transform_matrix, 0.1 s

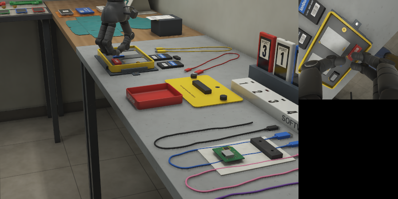R 532 -503 901, -1 0 -100, -98 21 1, 11, tips 0 -17 157, 15 17 159, -15 17 159. Base. Camera -637 -1195 1278, 83 41 -37, 44 -90 -1
matrix: -0.205 -0.979 -0.008 0.532 -0.979 0.205 0.004 -0.503 -0.002 0.009 -1.000 0.901; gripper: 0.011; thumb: 0.000 -0.017 0.157; index: 0.015 0.017 0.159; middle: -0.015 0.017 0.159
base: 0.000 0.000 0.000

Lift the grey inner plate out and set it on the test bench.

matrix: 0.236 -0.972 -0.010 0.549 -0.972 -0.236 0.001 -0.496 -0.003 0.010 -1.000 0.900; gripper: 0.015; thumb: 0.000 -0.020 0.158; index: 0.015 0.018 0.161; middle: -0.015 0.018 0.161
